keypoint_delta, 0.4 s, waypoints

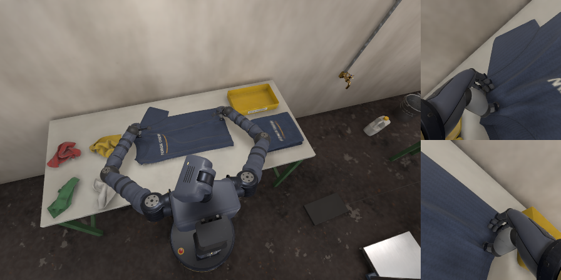R 133 1354 986, 0 100 1, -28 -1 96, 35, tips 15 22 125, 21 72 126, 4 72 125, -13 70 122, -28 72 109. L -442 1354 822, -1 100 1, 28 1 -96, 35, tips 15 -22 124, 21 -71 125, 4 -72 125, -13 -71 122, -27 -73 110. Base. Camera 2170, 4 87 50, 100 -5 0

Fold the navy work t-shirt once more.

R500506501492499532511499465t504535489i500481495m500490498r500494500l500496500 L499506501491500531510501464t504466489i499518495m500513498r500508500l500507500 B500500500
